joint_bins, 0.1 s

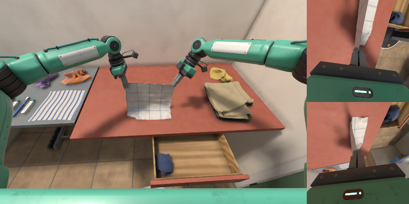R joints 102 32 -114 77 140 -69 107, 650 -114 1012, -25 52 -82, -96 -25 14, 2. L joints 91 34 -91 84 103 -86 -38, 644 145 1009, -13 -18 -97, -99 -2 14, 2. Torso joints 654. Base. Head 0 48. Camera 136 0 1443, 66 0 -75, 0 -100 0

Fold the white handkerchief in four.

122 123 131 115 127 122 125 9 126 123 128 116 128 127 122 1 128 128 128 128 128 128
